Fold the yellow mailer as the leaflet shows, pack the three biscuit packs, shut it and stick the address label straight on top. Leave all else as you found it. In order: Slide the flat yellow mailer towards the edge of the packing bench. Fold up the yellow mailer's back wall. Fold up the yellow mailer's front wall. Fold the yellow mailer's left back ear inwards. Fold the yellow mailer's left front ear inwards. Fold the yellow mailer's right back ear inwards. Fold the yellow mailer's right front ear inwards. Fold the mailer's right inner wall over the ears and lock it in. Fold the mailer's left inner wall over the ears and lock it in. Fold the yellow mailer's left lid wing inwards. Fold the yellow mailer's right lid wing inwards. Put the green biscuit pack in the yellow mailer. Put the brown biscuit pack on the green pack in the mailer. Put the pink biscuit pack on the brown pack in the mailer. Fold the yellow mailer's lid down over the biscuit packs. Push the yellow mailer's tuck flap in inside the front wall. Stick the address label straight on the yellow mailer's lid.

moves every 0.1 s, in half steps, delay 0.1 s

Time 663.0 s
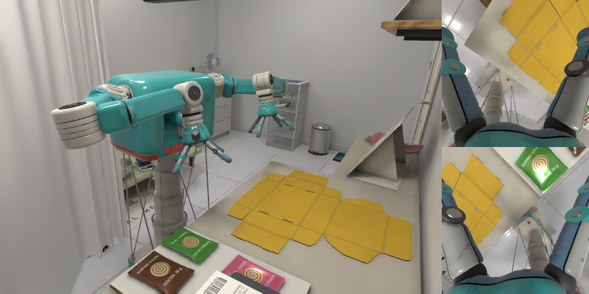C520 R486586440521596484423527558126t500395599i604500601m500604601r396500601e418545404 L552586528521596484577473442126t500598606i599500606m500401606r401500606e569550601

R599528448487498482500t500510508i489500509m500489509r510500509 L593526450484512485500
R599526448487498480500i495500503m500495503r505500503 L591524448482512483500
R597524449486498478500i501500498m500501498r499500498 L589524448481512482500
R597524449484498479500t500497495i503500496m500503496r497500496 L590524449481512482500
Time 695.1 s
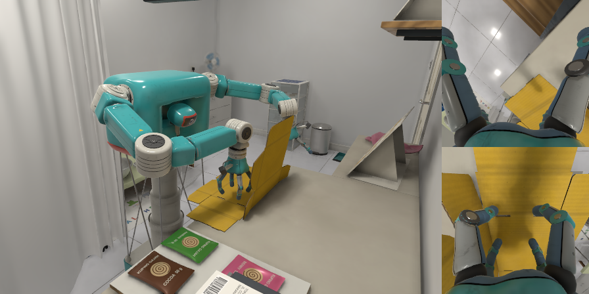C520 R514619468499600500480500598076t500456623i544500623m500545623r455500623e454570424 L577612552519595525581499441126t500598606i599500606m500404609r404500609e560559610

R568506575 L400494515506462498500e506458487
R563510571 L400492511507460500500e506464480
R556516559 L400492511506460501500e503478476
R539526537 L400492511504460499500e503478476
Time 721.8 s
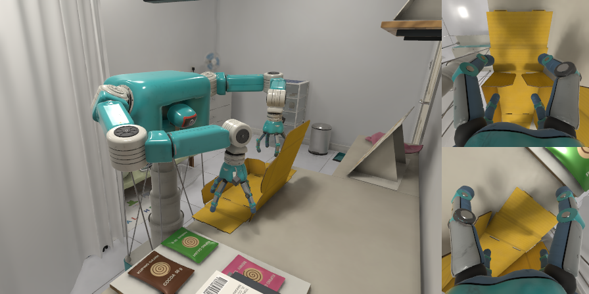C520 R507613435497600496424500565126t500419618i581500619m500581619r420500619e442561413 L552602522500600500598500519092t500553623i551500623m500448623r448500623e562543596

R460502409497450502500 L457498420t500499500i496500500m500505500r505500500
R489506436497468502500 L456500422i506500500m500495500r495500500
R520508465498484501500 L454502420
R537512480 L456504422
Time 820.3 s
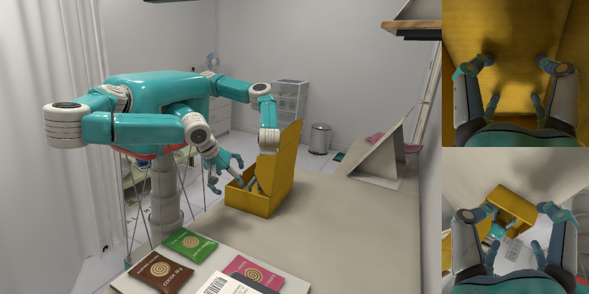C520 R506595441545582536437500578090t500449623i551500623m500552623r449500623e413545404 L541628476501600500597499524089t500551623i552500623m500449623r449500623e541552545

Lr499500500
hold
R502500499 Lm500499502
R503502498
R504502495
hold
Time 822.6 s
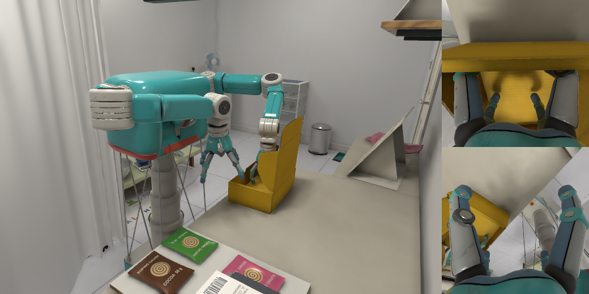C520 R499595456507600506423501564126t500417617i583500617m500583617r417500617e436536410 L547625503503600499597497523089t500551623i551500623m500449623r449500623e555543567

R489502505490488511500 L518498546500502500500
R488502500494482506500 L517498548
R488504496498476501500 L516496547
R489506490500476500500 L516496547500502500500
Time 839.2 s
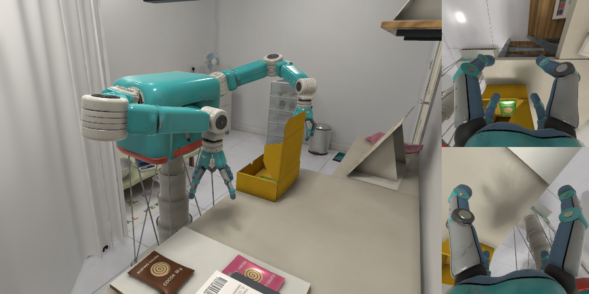C520 R492604439501600500425501566126t500417617i583500617m500583617r417500617e432538398 L590594551502600499598498521089t500551623i551500623m500449623r449500623e564524618

R437502393500446500500e396480502
R437502393498448501500
R437500393498448501500
R437500393500446500500
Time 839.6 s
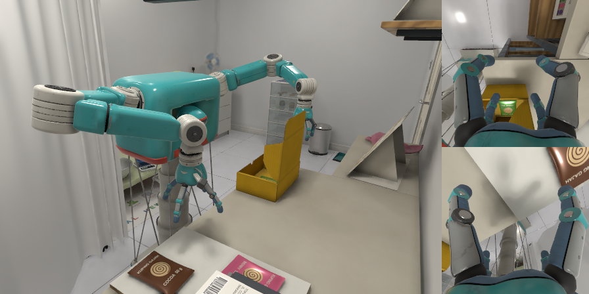C520 R478605416500600500406500533126t500417617i583500617m500583617r417500617e409534398 L590594551502600499598498521089t500551623i551500623m500449623r449500623e564524618

R437500393500446500500
R437502393500446500500
R441500400499450498500
R462500439497468499500
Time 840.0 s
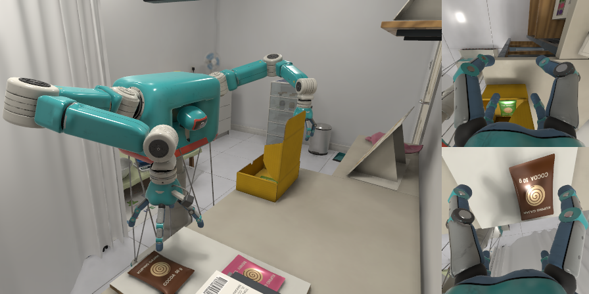C520 R465606393500600501400500494126t500417617i583500617m500583617r417500617e395532401 L590594551502600499598498521089t500551623i551500623m500449623r449500623e564524618

R486498478498488501500
hold
hold
hold
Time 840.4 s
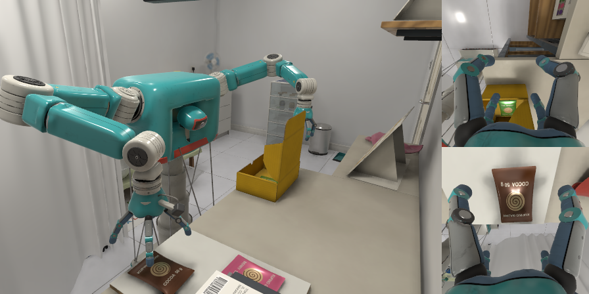C520 R460606384500600500402500480126t500417617i583500617m500583617r417500617e392532402 L590594551502600499598498521089t500551623i551500623m500449623r449500623e564524618

hold
R499498503
R499498503
hold
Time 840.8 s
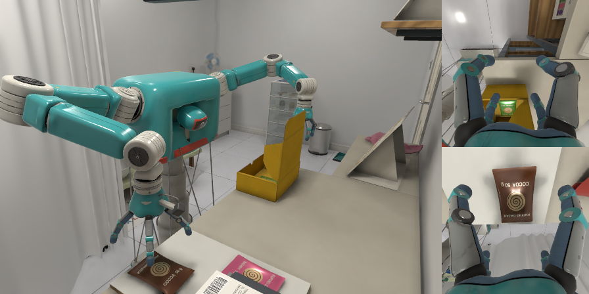C520 R460606385500600500402500480126t500417617i583500617m500583617r417500617e392532402 L590594551502600499598498521089t500551623i551500623m500449623r449500623e564524618

hold
R503528498500496500500
R507560493500492500500
R508568490500492500500
R507556493500494500500
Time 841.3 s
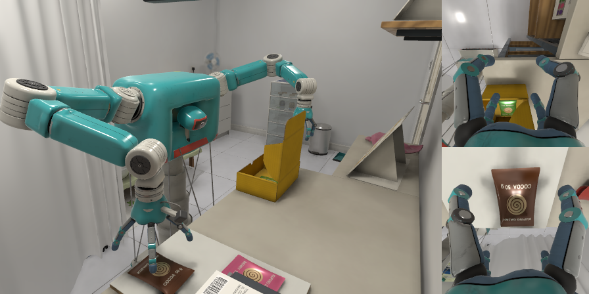C520 R461612384500600500403500478126t500417617i583500617m500583617r417500617e395534401 L590594551502600499598498521089t500551623i551500623m500449623r449500623e564524618

R508542495499496498500
R508534495e517512493
R510530493
R510526493
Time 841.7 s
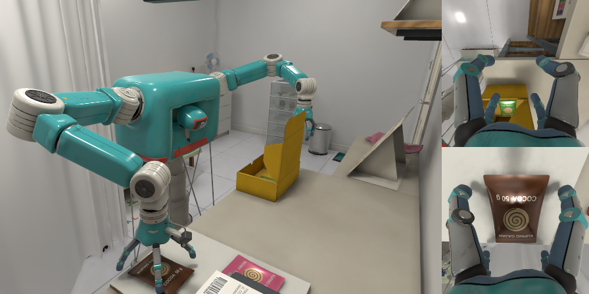C520 R463623383500600500403500475126t500417617i583500617m500583617r417500617e399539399 L590594551502600499598498521089t500551623i551500623m500449623r449500623e564524618

R503518498
R500504500
hold
hold
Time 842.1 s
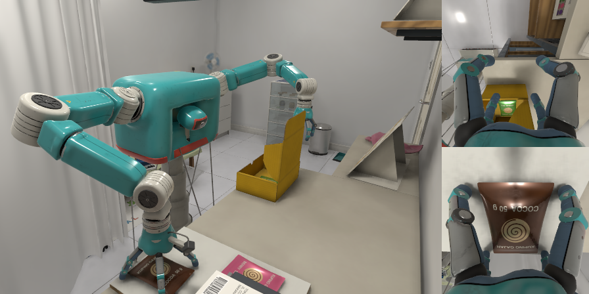C520 R464627382500600500403500475126t500417617i583500617m500583617r417500617e401541398 L590594551502600499598498521089t500551623i551500623m500449623r449500623e564524618

Rt500504503i496500503m500496503r505500503
Rt500512506i488500506m500488506r513500506
Rt500512506i488500506m500488506r513500506
Rt500510504i488500504m500488504r511500504
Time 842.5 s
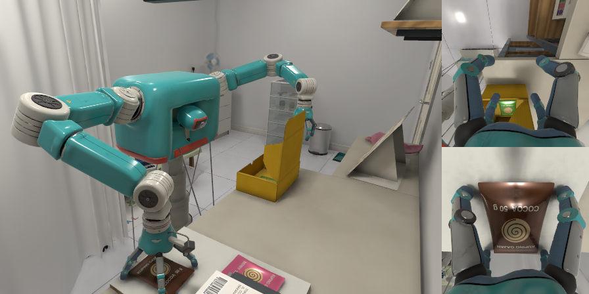C520 R464627382500600500403500475126t500421619i579500619m500580619r421500619e401541398 L590594551502600499598498521089t500551623i551500623m500449623r449500623e564524618

Rt500506502i490500502m500490502r510500502
Rt500505501i486500501m500486501r515500501
Rt500496498i495500502m500494502r506500502
Rt500501500i489500504m500488504r512500504
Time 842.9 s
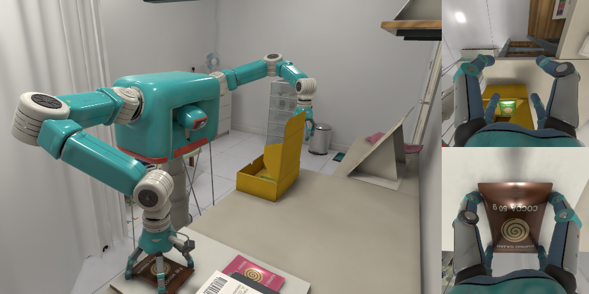C520 R464627382500600500403500475126t500428622i570500622m500570622r430500622e401541398 L590594551502600499598498521089t500551623i551500623m500449623r449500623e564524618

Rt500507503i482500506m500481506r520500506
Rt500510503i481500504m500480505r521500505
Ri481499504r521499505
Ri482499503r521499504
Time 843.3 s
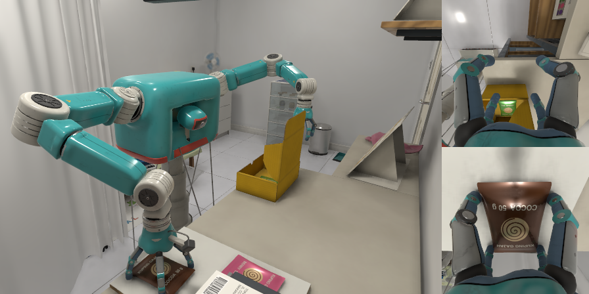C520 R464627382500600499403500475126t500428623i568500624m500569623r430500623e401541398 L590594552502600499598498521089t500551623i551500623m500449623r449500623e564524618

Ri482499503r521499504
Ri482499503r521499504
Rt500508503i482499504r521499504
Ri482498504r521498504
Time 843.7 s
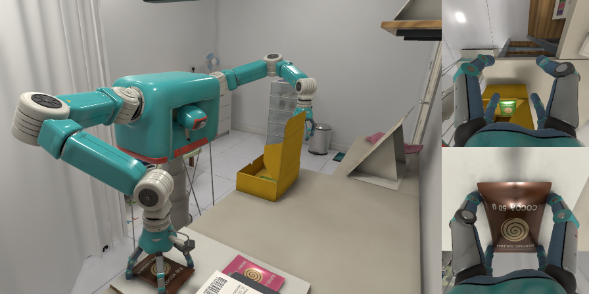C520 R464627382500600500403500475126t500429622i568500623m500569623r430500623e401541398 L590594551502600499598498521089t500551623i551500623m500449623r449500623e564524618

Ri482498504r521498504
Ri483498503r521498504
Ri483498503m499481504r521498504
Ri483498503m499481504r521498504
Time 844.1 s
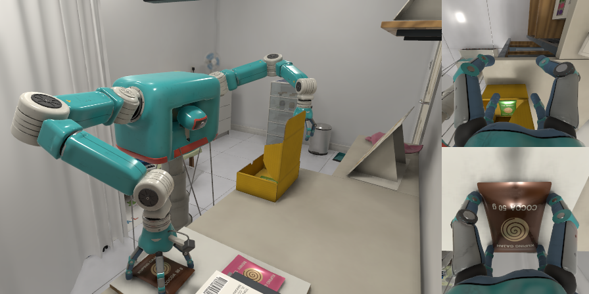C520 R464627382500600499403500475126t500428623i568500624m500569623r430500623e401541398 L590594551502600499598498521089t500551623i551500623m500449623r449500623e564524618

Ri483498503m499481504r521498504
R498498501i483497503m499481504r521497504
R496478505i483497503m499481504r521497504
R495454511i483497503m499481504r521497504
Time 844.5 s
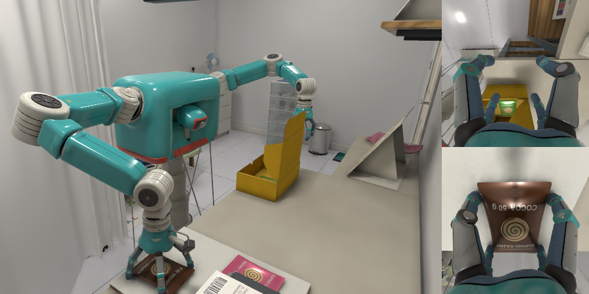C520 R464627382500600500403500475126t500428623i568500623m500569623r430500623e401540398 L590594551502600499598498521089t500551623i551500623m500449623r449500623e564524618

R498436526500508500500i483497504m499481504r521497505
R501430542500516500500i483497504m499481504r521497505
R510430558500522500500i483496503m499481504r521496504
R517436573500526500500i483496504m499482504r521496504
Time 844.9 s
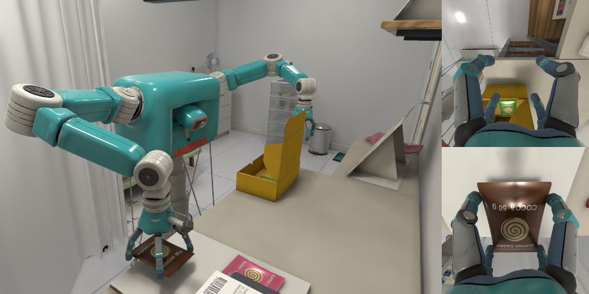C520 R464615387500600500402500480126t500428623i568500624m500569623r430500623e397535400 L590594551502600499598498521089t500551623i551500623m500449623r449500623e564524618

R530454586501536502500t500509503i483496504m499482504r521496504
R544472596503546501500i484496504m499482504r521496504
R557486601502552499500i483496503m499482504r521496504e562506485
R560492602500552500500i483496503m499482504r521496504e579506486
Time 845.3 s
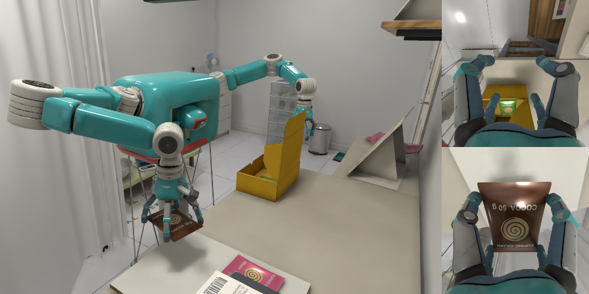C520 R470605404500600500400500506126t500429623i568500624m500569623r430500623e400533400 L590594551502600499598498521089t500551623i551500623m500449623r449500623e564524618

R561494604500552500500i483496503m499482504r521496504e593512489
R560494606500554500500i484496503m498482504r521496504
R562494605502554499500i484496503m498482504r521496504
R561494604502554499500t499510502i484496503m498482504r521496504
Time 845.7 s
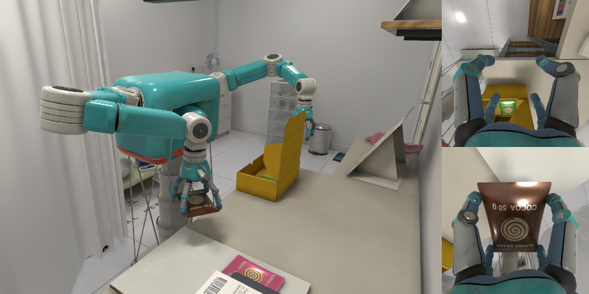C520 R484604427500600499410500543126t500429623i568500624m500569623r430500623e419536397 L590594551502600499598498521089t500551623i551500623m500449623r449500623e564524618

R561494604500554500500i484496503m498482504r521496504
R561494604500554500500i484495503m498483504r521495504
R560494606500554500500i484495503m498483504r521495504
R559494605502552499500i484495503m498483504r521495504e614504554
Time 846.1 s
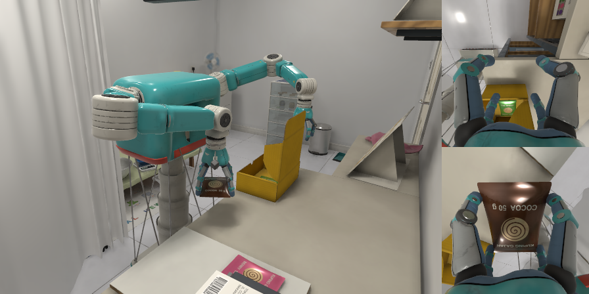C520 R497604449500600500433500575126t500429623i568500624m500569623r430500623e444539401 L590594551502600499598498521089t500551623i551500623m500449623r449500623e564524618

R561494604502546499500i484495503m498483504r521495504e607500561
R563494602500540500500t499510503i484495503m498483504r521495504
R564498601500528500500i484495503m498483504r521495504
R566498600502518499500i484495503m498483504r521495504
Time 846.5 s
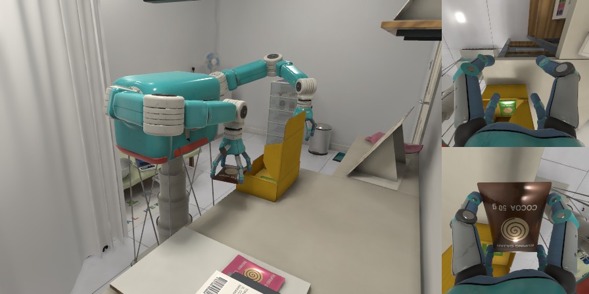C520 R511603471500600500463500593126t500429623i568500624m500569623r430500623e467540414 L590594551503600499598498521089t500551623i551500623m500449623r449500623e564524618

R566498600502514499500i484495503m498483503r521495504
R567498597499512498500t499511503i484495503m498483503r521495504
R570500581499510498500t499511503i484495503m498484503r521495504
R573502560502508499500t499511503i484495503m498484504r521495504
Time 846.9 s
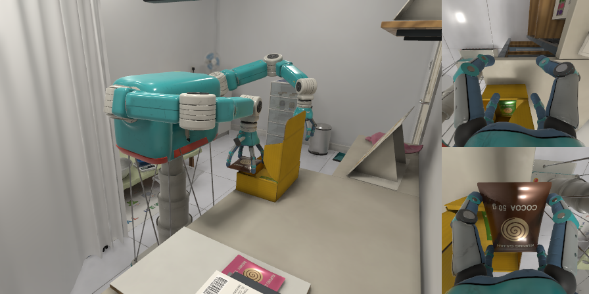C520 R525603493500600500474500597126t500429623i568500624m500569623r430500623e485542433 L590594551502600499598498521089t500551623i551500623m500449623r449500623e564524618

R578506528502504499500t499511503i484495503m498484504r521495504
R575508501t499511503i484495503m498484504r521495504
R546504494t499511503i484495503m498484504r521495504
Rt499511503i484494503m498484503r521494503
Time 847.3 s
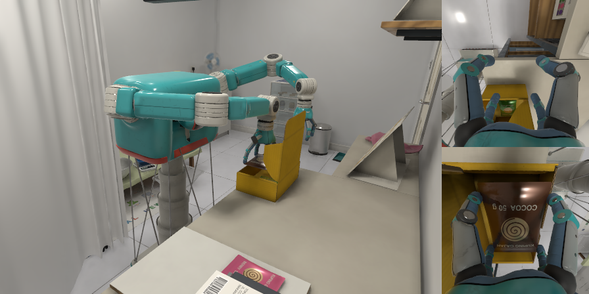C520 R541605500499600500478500597126t500429623i568500623m500569623r431500623e492544448 L590594551502600499598498521089t500551623i551500623m500449623r449500623e564524618

R500496500t499511503i484494503m498484503r521494503
Rt499511503i484494503m498484503r521494503
R500502500i484494503m498484504r521494504
R502526499t499512503i485494503m498484504r521494504
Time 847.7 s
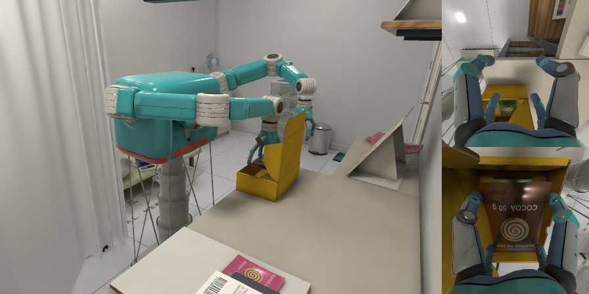C520 R544605500500600500477500597126t500429623i568500623m500569623r431500623e492544449 L590594551502600499598498521089t500551623i551500623m500449623r449500623e564524618

R503552498500502500500t499512503i485494503m498485504r521494504
R503566498t499512503i485494503m498484503r521494504
R502568499t499511503i484494503m498485503r521494504
R498556501t499511503i484494503m498485503r521494504
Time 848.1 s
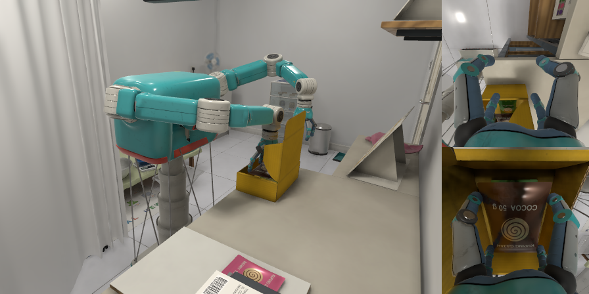C520 R544615499500600500478500598126t500429623i568500623m500570623r431500623e493550450 L590594551502600499598498521089t500551623i551500623m500449623r449500623e564524618

R498540501t499511503i485494503m498485504r521494504
R498518501t499511503i485494503m498485504r521494504
Rt499511503i485494503m498485504r521494504
Rt499512503i485494503m498485503r521494504
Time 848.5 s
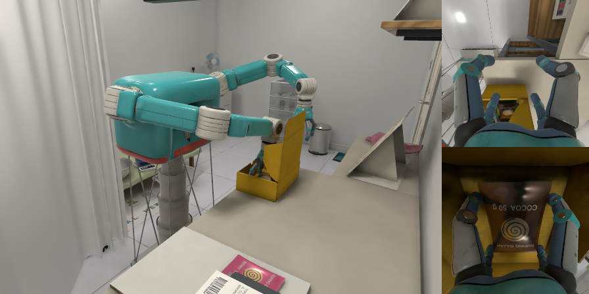C520 R544625499500600500478500598126t500429623i568500623m500570623r431500623e493555451 L590594551502600499598498521089t500551623i551500623m500449623r449500623e564524618

Rt499512503i485494503m498485503r521494504
Ri485494503m498485503r521494504
Rt499511503i485494503m498485503r521494504
Rt499511503i485494503m498485504r521494504
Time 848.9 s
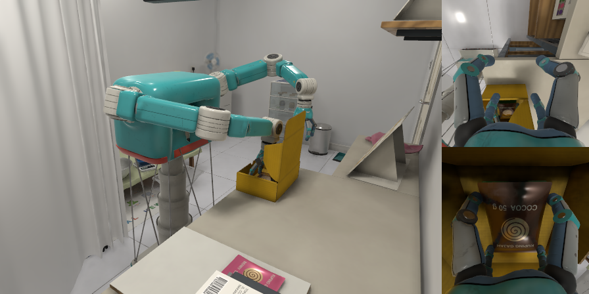C520 R544625499500600500478500598126t500429623i568500623m500569623r431500623e492555451 L590594551502600499598498521089t500551623i551500623m500449623r449500623e564524618

R499496498t499512503i485494503m498486504r521494504
Rt499512503i485494503m498486504r521493504
Rt499512503i485494503m498485503r521493504
Rt499511503i485494503m498485503r521493504
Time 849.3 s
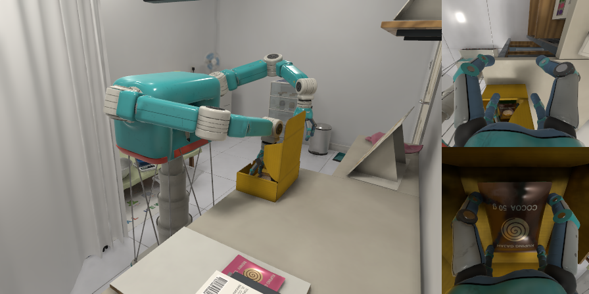C520 R545625499500600500478500598126t500429623i568500623m500570623r431500623e492555451 L590594551502600499598498521089t500551623i551500623m500449623r449500623e564524618

Rt499511503i485494503m498485503r521493504
R498498501t500506502i492497502m499493502r510497503
Rt500501500i500500501m500500501r500500501
Rt500499500i502500500m500502500r499500500
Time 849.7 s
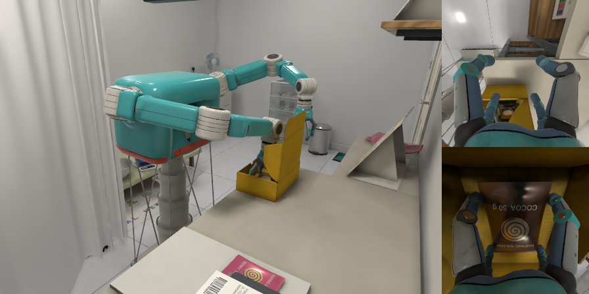C520 R544625499500600500478500598126t500429623i568500623m500570623r431500623e492555451 L590594551502600499598498521089t500551623i551500623m500449623r449500623e564524618

Rt500497500i503500500m500503500r498500500
Rt500496499i503500499m500503499r497500499
Rt500493497i508500497m500507497r492500497
Rt500491494i511500494m500510494r489500494
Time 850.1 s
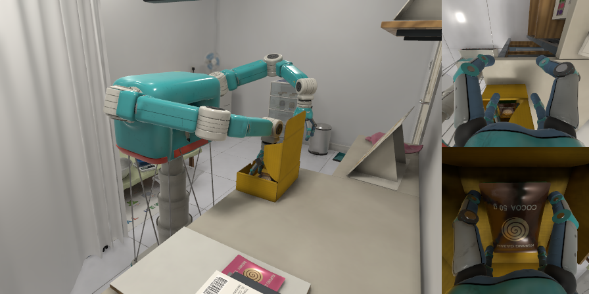C520 R544625499500600500478500598126t500426622i572500623m500573622r427500622e492555451 L590594551502600499598498521089t500551623i551500623m500449623r449500623e564524618

Rr491500495
Rt500496497m500505497
hold
hold
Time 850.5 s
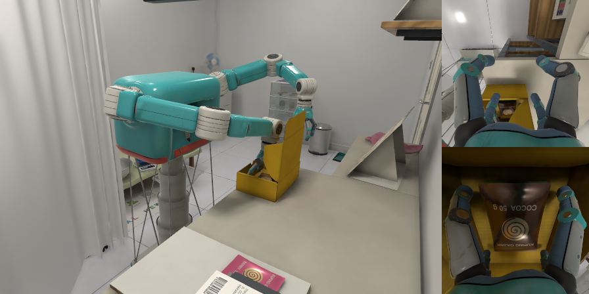C520 R544625499500600500478500598126t500417617i582500618m500582617r418500617e492555451 L590594551502600499598498521089t500551623i551500623m500449623r449500623e564524618

hold
hold
hold
R497456502
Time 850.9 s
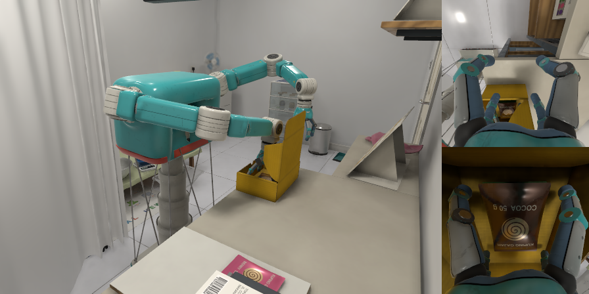C520 R544625499500600500478500598126t500417617i583500617m500583617r417500617e492555451 L590594551502600499598498521089t500551623i551500623m500449623r449500623e564524618

R491416504
R469404511
R443420511
R422446487500498500500
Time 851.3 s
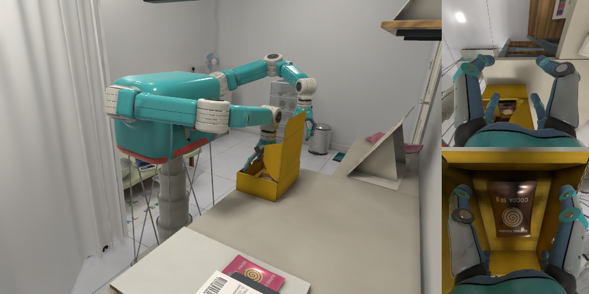C520 R542612500500600500478500598126t500417617i583500617m500583617r417500617e492547448 L590594551502600499598498521089t500551623i551500623m500449623r449500623e564524618

R412468457500496500500
R416484426499492503500
R421492406499492503500
R426496395500492500500
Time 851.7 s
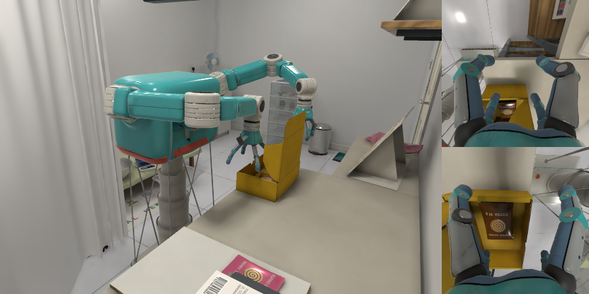C520 R525604492500600500475500597126t500417617i583500617m500583617r417500617e484541432 L590594551502600499598498521089t500551623i551500623m500449623r449500623e564524618

R432496394500488500500
R454496387499470503500
R477500381499450503500
R492502376500440500500
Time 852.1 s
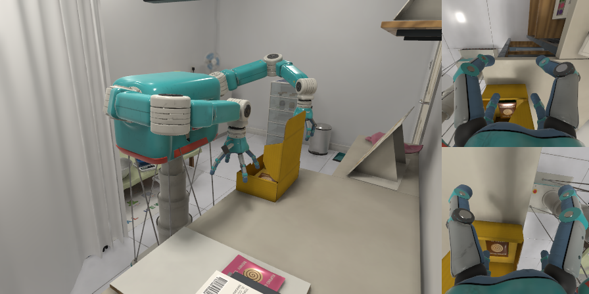C520 R512603469500600500463500593126t500417617i583500617m500583617r417500617e466540413 L590594551502600499598498521089t500551623i551500623m500449623r449500623e564524618

R497502372500436500500
R500502373498436501500
R501502375497434499500
R501502375499434498500
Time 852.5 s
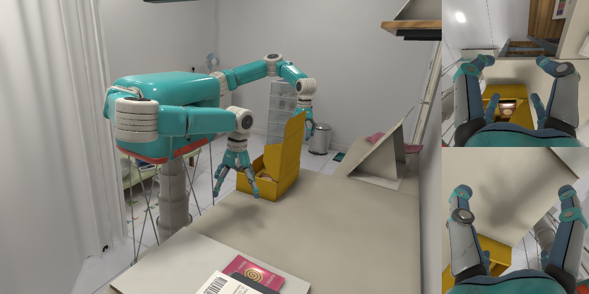C520 R511604441500600500426500567126t500417617i583500617m500583617r417500617e450541403 L590594551502600499598498521089t500551623i551500623m500449623r449500623e564524618

R500502373500434500500
R499502374500434500500
R500500373499434498500
R500502373499434498500
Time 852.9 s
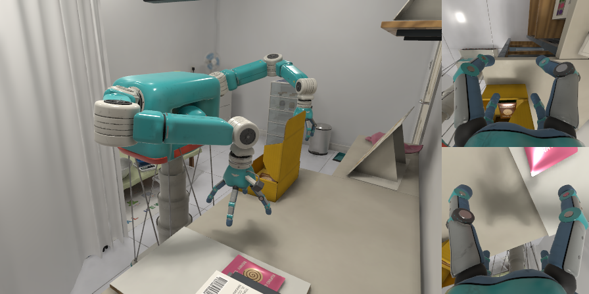C520 R511605414500600501403499525126t500417617i583500617m500583617r417500617e441542400 L590594551502600499598498521089t500551623i551500623m500449623r449500623e564524618

R499502381499438498500
R499500429499460498500
R498498475
R500496500
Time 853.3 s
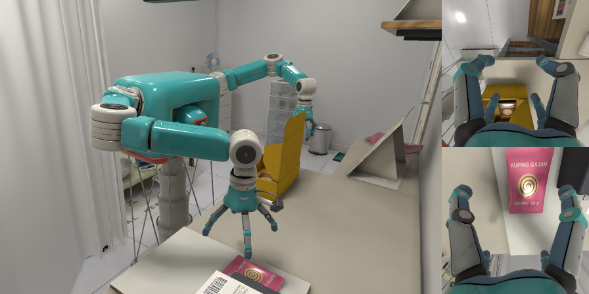C520 R511606391500600501401500485126t500417617i583500617m500583617r417500617e439544399 L590594551502600499598498521089t500551623i551500623m500449623r449500623e564524618

hold
R499502506500500500500
R498524523509498503500
R498548540519496504500e511524502
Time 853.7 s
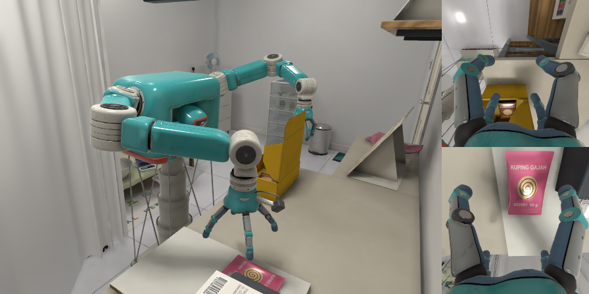C520 R512606391500600500401500484126t500417617i583500617m500583617r417500617e439544399 L590594551502600499598498521089t500551623i551500623m500449623r449500623e564524618

R499556542521496503500
R499552534518498502500
R497542521
R494534509
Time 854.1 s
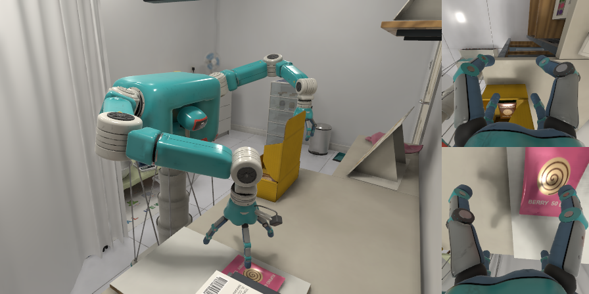C520 R511617399497599514402500481126t500417617i583500617m500583617r417500617e442550400 L590594551502600499598498521089t500551623i551500623m500449623r449500623e564524618

R479518516
R462504525
R452500532
R452500532i497500502
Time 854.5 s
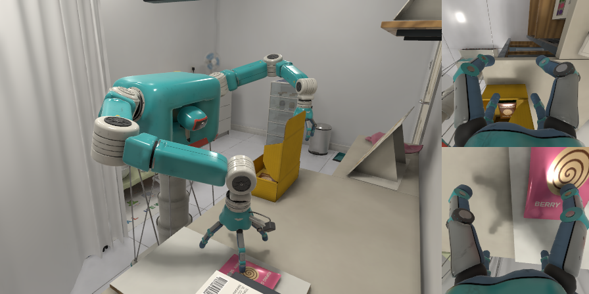C520 R507622402498599515402500481126t500417617i585500616m500583617r417500617e438552399 L590594551502600499598498521089t500551623i551500623m500449623r449500623e564524618

R452500532
R452500532i496500502
R452498532
R453498534i495500503
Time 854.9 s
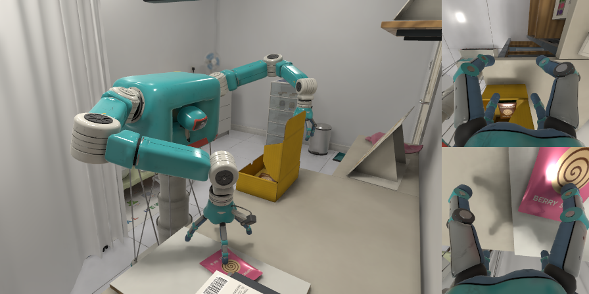C520 R498622409498599514402501481126t500417617i585500616m500583617r417500617e428550397 L590594551502600499598498521089t500551623i551500623m500449623r449500623e564524618

R453498534
R457494529
R471476514i495500503
R492456496500500500500
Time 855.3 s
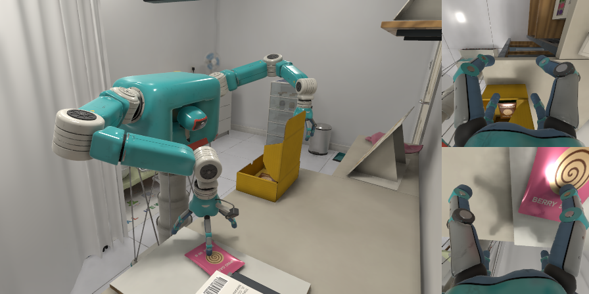C520 R488622415498599514402500481126t500417617i584500617m500583617r417500617e420548396 L590594551502600499598498521089t500551623i551500623m500449623r449500623e564524618

R508452461492500498500i499500500
R513460429484500498500i502500499
R515470414482500498500i503500498
R515474418481498496500e506486501
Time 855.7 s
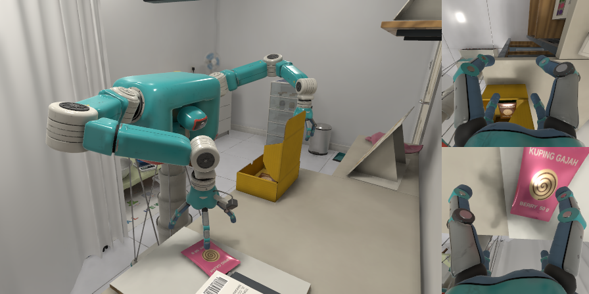C520 R488614408498600509402500482126t500417617i580500618m500583617r417500617e418544396 L590594551502600499598498521089t500551623i551500623m500449623r449500623e564524618

R509482448e506486501
R502490482494500499500
hold
hold
